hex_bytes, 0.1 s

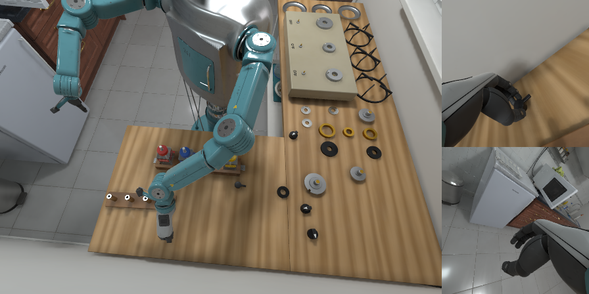R -598 766 555, 0 100 0, -73 0 68, 42, tips 15 18 124, 24 75 125, 7 75 125. L -188 855 70, 0 100 0, -7 0 100, 19, tips 15 -31 124, 23 -65 125, 6 -64 125. Base. Camera 893, 1 90 43, 100 -1 0

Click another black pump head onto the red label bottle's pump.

80080080080080080091880080080080080080080080080081086670A7F67FD890F46800800800800800800800800800800800800
